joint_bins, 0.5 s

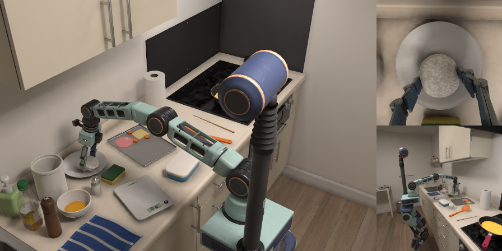R joints -3 68 7 37 -4 64 164, 775 78 44, 19 7 -98, 37 -93 1, 81. Torso joints 349. Base. Camera -474 977 1194, 51 -66 -55, -79 -61 0

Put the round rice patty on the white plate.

128 134 128 118 129 122 127 181 128 128 128 128
